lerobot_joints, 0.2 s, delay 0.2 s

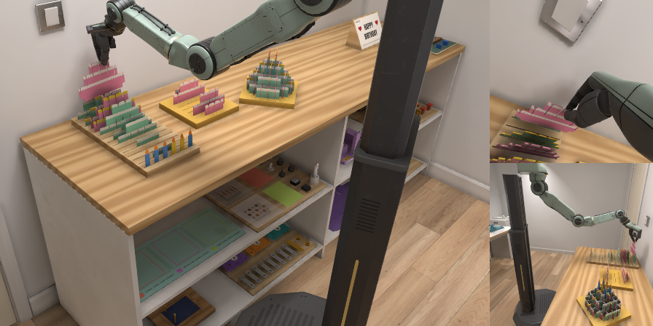R joints 15 46 61 -14 -65 20, 852 -229 227, 12 -6 -99, 83 -55 13, 0, tips 20 48 148, 23 64 150, 8 52 81, -14 49 72. Torso joints 737. Base. Camera -168 1098 914, 29 -78 -56, -93 -37 4
{"j1.pos": 14.5, "j2.pos": 45.7, "j3.pos": 61.3, "j4.pos": -13.9, "j5.pos": -64.7, "j6.pos": 20.3, "grip.pos": 0, "thumb_x.pos": 19.7, "thumb_y.pos": 48.4, "thumb_z.pos": 148.2, "index_x.pos": 22.6, "index_y.pos": 63.7, "index_z.pos": 150.0, "middle_x.pos": 8.3, "middle_y.pos": 52.5, "middle_z.pos": 81.0, "ring_x.pos": -13.5, "ring_y.pos": 48.6, "ring_z.pos": 72.3, "t1.pos": 736.7, "forward.pos": 0.0, "left.pos": 0.0, "turn_left.pos": 0.0}

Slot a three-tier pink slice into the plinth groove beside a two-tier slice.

{"j1.pos": 14.6, "j2.pos": 46.8, "j3.pos": 63.6, "j4.pos": -13.5, "j5.pos": -68.2, "j6.pos": 19.3, "grip.pos": 0, "thumb_x.pos": 21.6, "thumb_y.pos": 62.4, "thumb_z.pos": 143.4, "index_x.pos": 25.1, "index_y.pos": 50.1, "index_z.pos": 144.7, "middle_x.pos": 8.3, "middle_y.pos": 53.6, "middle_z.pos": 76.6, "ring_x.pos": -13.5, "ring_y.pos": 50.2, "ring_z.pos": 68.3, "t1.pos": 736.6, "forward.pos": 0.0, "left.pos": 0.0, "turn_left.pos": 0.0}
